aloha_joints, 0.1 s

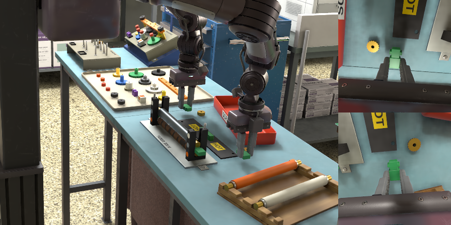R joints 76 36 -111 85 -60 -9 49, 475 -192 38, 0 0 -100, 100 0 0, 21. L joints 81 32 -120 85 -55 -4 53, 476 185 35, 0 0 -100, -100 0 0, 21. Torso joints 933. Base. Camera -332 -1357 706, 41 83 -37, 91 -41 6
[1.420, 0.565, -2.086, 1.478, -0.967, -0.077, 0.923, 0.19, 1.329, 0.627, -1.931, 1.478, -1.052, -0.152, 0.851, 0.19, 0.933, 0.000, 0.000, 0.000]

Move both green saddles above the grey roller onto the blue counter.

[1.412, 0.537, -2.130, 1.448, -0.916, -0.066, 0.928, 0.11, 1.314, 0.609, -1.959, 1.446, -1.010, -0.149, 0.841, 0.11, 0.931, 0.000, 0.000, 0.000]
